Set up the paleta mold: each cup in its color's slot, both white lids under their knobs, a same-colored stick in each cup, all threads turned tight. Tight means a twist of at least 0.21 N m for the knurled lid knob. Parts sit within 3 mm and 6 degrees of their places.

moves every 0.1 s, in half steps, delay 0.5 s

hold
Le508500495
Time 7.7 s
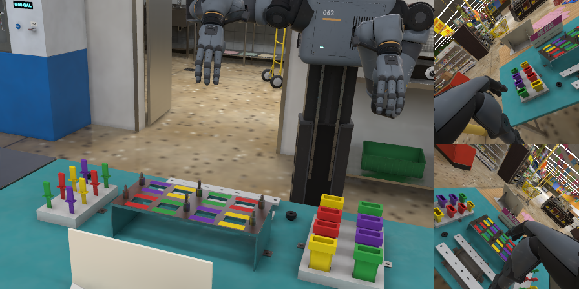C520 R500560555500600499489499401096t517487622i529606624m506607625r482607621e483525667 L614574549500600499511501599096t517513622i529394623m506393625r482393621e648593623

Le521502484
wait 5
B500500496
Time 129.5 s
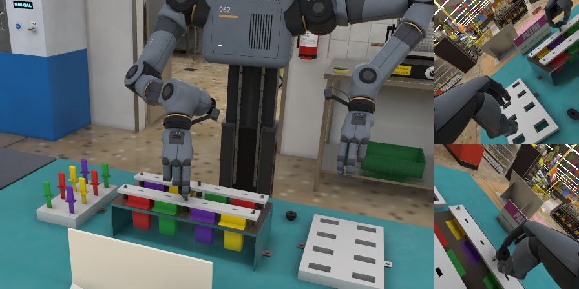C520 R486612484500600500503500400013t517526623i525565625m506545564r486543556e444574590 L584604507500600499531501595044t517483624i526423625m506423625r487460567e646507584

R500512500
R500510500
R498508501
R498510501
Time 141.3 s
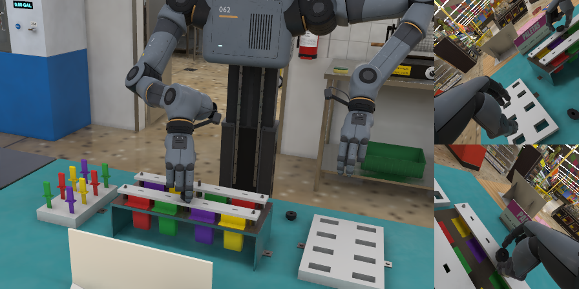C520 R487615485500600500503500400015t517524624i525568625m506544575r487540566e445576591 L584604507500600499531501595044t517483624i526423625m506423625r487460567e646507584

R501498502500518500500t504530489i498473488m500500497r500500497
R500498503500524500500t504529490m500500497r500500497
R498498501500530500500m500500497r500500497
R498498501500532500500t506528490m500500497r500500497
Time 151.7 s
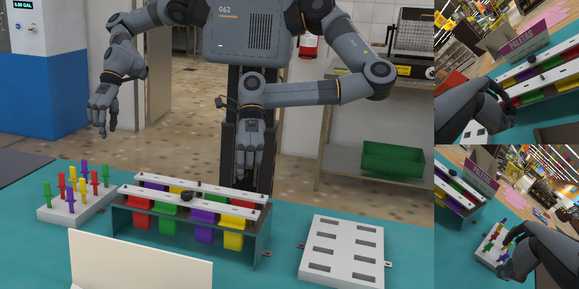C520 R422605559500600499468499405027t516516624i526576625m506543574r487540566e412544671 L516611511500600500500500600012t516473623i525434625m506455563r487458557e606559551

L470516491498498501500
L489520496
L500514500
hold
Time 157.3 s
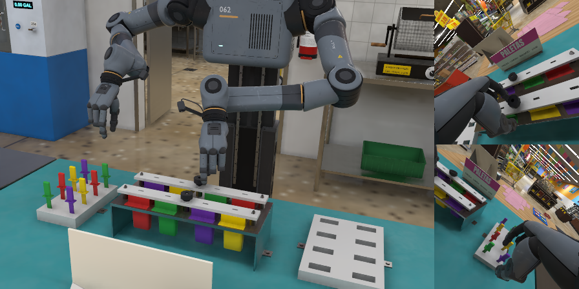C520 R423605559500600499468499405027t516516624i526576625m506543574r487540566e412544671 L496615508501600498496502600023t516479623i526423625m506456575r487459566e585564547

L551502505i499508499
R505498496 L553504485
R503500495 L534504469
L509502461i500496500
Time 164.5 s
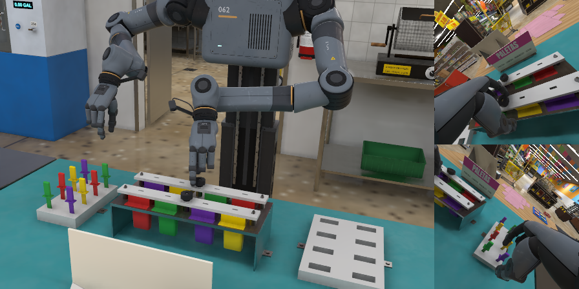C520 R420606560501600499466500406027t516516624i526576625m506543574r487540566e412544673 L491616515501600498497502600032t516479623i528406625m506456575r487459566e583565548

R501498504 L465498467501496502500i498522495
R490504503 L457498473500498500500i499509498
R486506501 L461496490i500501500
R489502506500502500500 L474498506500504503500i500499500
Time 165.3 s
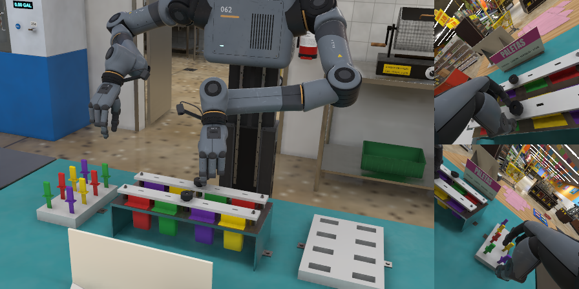C520 R423606558500600499468499405027t516516624i526576625m506543574r487540566e412545671 L495616504501600499496501600015t516479623i525439623m506456575r487459566e585563547

Li500498501
Li500498500
R503500500 L503500500i500497500
R503500500 Li500497500
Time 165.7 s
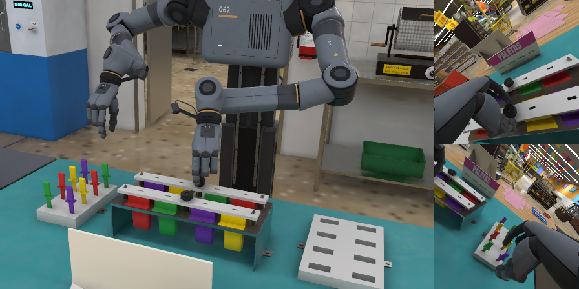C520 R422605560500600499467499406027t516516624i526576625m506543574r487540566e412544672 L493615506500600499497501600018t516479623i525433624m506456575r487459566e584562546

Lt501495500i500503500
R500500500 Li500503500
R498500501 L499500498500502500500t500496500i499504500
L497500500500504500500t500497500i500504500
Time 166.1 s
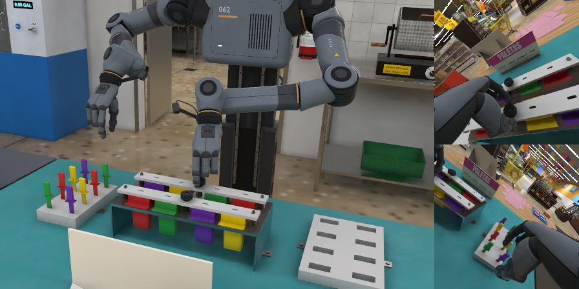C520 R422606559500600499467499406027t516516624i526576625m506543574r487540566e412545672 L494615506500600499497501600020t516480623i526431624m506456575r487459566e584562546

L498500501500504500500t500501500
L500500500500504500500t501497499i500503499
L500500500500508500500t501485496i499514495m500500498r500500498
L500500500500514500500t502475492i498523490m500500497r500500497
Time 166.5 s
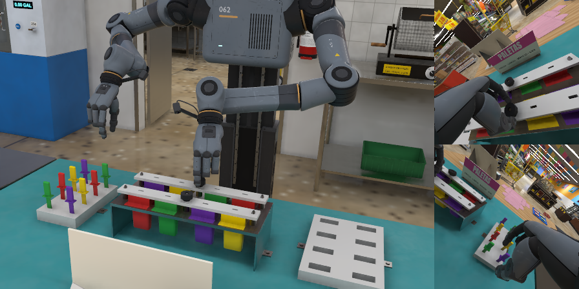C520 R422606559500600499467499406027t516516624i526576625m506543574r487540566e412545671 L494616505500600499498501600014t517475623i525433625m506456575r487459566e584562546

L500498500500520500500t503472491i498526489m500500497r500500497
L500498500500526500500m500500497r500500497
L500498500500532500500m500500497r500500497
L500498500500534500500i498526489m500500497r500500497
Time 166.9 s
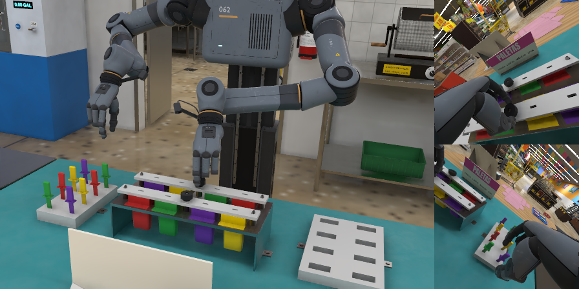C520 R422606559500600499467499405027t516516624i526576625m506543574r487540566e412545672 L494616505500600499503501600011t517473623i525435624m506456573r487459565e585562546

L499500498500534500500m500500497r500500497
L499500498501532502500e525478493
L500498500501528502500m500500497r500499497
L500500500500520500500
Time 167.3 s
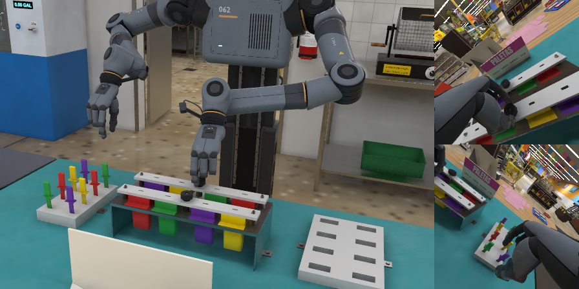C520 R422605559500600499467499406027t516516624i526576625m506543574r487540566e412545672 L494616505500600499523501597010t517472623i525435624m506456569r487459561e589560545

L500500500500514500500
L498500501500512500500t501473490m500499498r500499499
L498500501501512502500
L500500500501512502500
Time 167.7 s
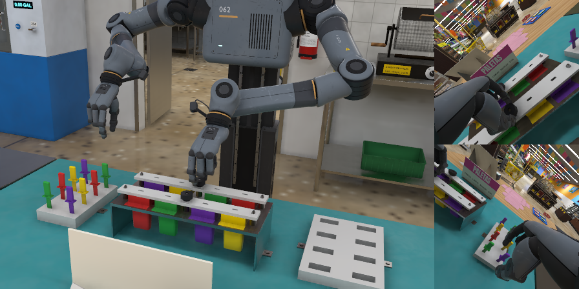C520 R422605559500600499467499405027t516516624i526576625m506543574r487540566e412545672 L494616505500600499543501590010t518473623i525435624m506456566r487459558e594556544

L498500501500514500500
L498500501500514500500
L498500501500512500500
L498500501500512500500
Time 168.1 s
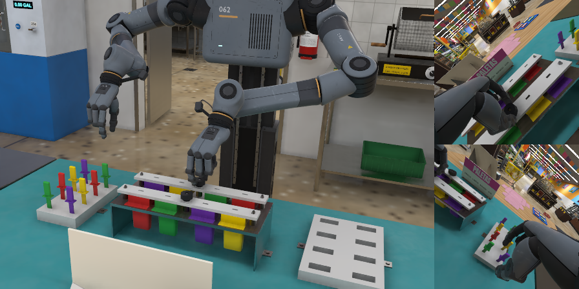C520 R422605559500600499467499406027t516516624i526576625m506543574r487540566e412545672 L494616505500600499549501587011t518472623i525435624m506455564r486458557e596555544

L497500500500514500500
L500500500500496500500
hold
hold
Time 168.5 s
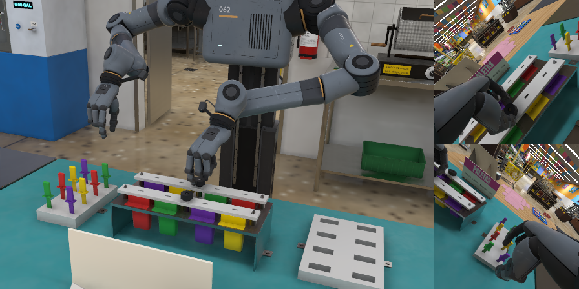C520 R422605559500600499467499406027t516516624i526576625m506543574r487540566e412545672 L494616505500600499556501583011t518472623i525435624m506455564r486458556e597554543

hold
hold
L500500500500510500500
L500500500500518500500
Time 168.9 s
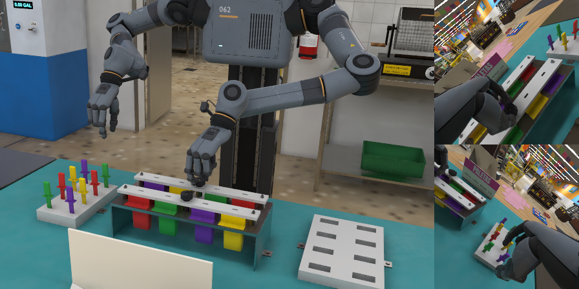C520 R422605560500600499467499406027t516516624i526576625m506543574r487540566e412545672 L494616505500600499556501583011t518472623i525435624m506455564r486458556e597554544

L500500500500520500500
L498500501500520500500
L500500500500496500500t499473490
L500500500500488500500
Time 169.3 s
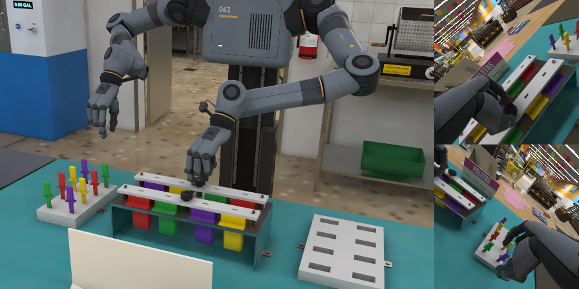C520 R422605560500600499467499406027t516516624i526576625m506543574r487540566e412545672 L494616505500600499557501582011t518472623i525435624m506455564r486458556e597554544

hold
hold
hold
R499502486500504500500t501505500i500496500 Lt500484495i499516494
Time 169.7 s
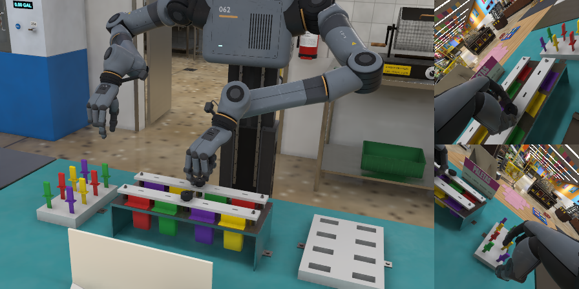C520 R422605559500600499467499406027t516516624i526576625m506543574r487540566e412545672 L494616505500600499563501578011t519472623i525435624m506455564r486458556e598553543

R495506468500510500500t500511500i499491500 Lt500497499i500503499
R487512443500518500500t501503500i500498500 L500498500t500501500i500499500
R482516421500524500500t501512498i499489498m500500498r500500498 L500496500t499501500i500499500
R479518406500528500500t500503500i500497500m500500501r500500501 L500484500t499502500i500499500
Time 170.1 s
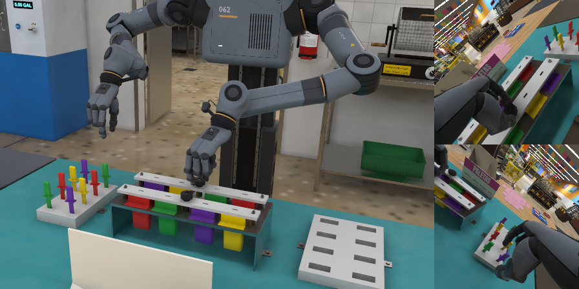C520 R422606559500600499467499406026t516517624i526576625m506543574r487540566e412545672 L494616505500600499561501580011t518472623i525435624m506455564r486458556e597553544

R480520400500532500500t500503500i500497501r500500501 L504470499t500502500i500498500
R483524403498532501500t500501500i500499500m500500501r500500501 L526460500500498500500t500508500i501493500m500501503r500501503
R486528411498528501500t501514496i499486496m500500498r500500498 L552460501500494500500t500508500i501493500m500500506r500502506
R489532429498522501500t500502499i500497499m500501500r500501500 L582468502500490500500i500494500m500500506r500502506e571470517
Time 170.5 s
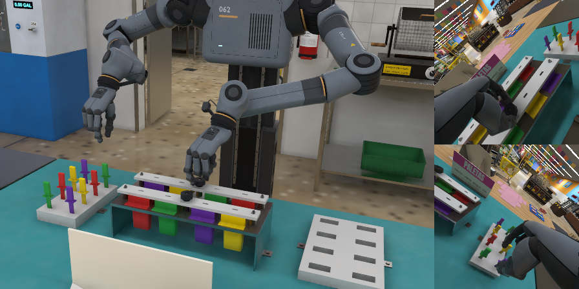C520 R420608548500600499456500410015t517525624i525569624m506543574r487540566e410553660 L494615505500600499561501579014t518474623i525433625m506455564r486458556e598553543

R491534448498516501500t500508498i499492498m500500498r500500498 L603478503500490500500m500500506r500501506e585464528
R494532471498510501500t499493502i501507502m500500501r500500501 L612486504502488499500m500501505r500500504e591462539
R497526490 L613490506502488499500m500501504r500500503e588462547
R498516501 L613494506500488500500e583458554
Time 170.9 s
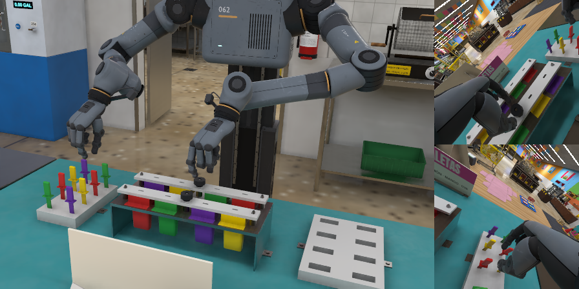C520 R416613528501600500437500422004t518532623i525561623m506543574r487540566e413566637 L499608505500600499559501580023t517481623i526427625m506456567r487459559e603549544

R500504503500500500500i500502501 L615498504500488500500r500500501
L615498502502488499500
R500500500 L615500501502488499500
L613500503500488500500
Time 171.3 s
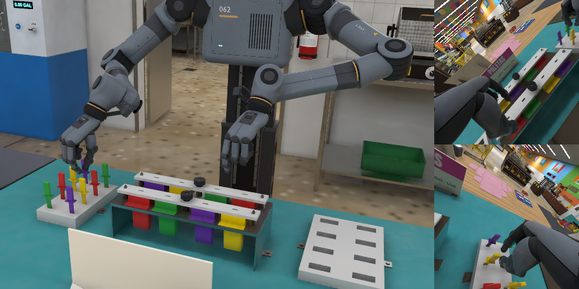C520 R415620520500600500431500427005t517531623i525562624m506543574r487540566e417571629 L522604505500600499552501585027t517483623i526424625m506456574r487460566e622542552

L612500504500488500500
L611498502502488499500
L608498502502488499500
L597498501500488500500
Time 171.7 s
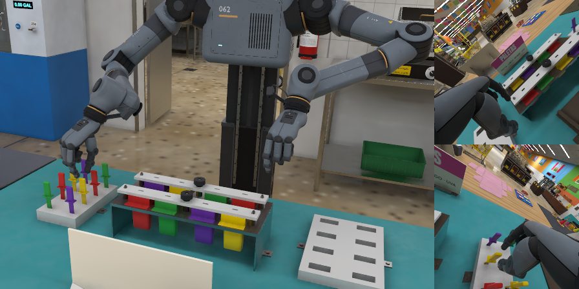C520 R415620520500600500431500427009t517529623i525564625m506544575r487540567e417571629 L547604506500600499545501590027t517483623i526424625m506457574r487460566e638531565

L579500502500490500500
L555500501
L534500501500496500500
L516500500
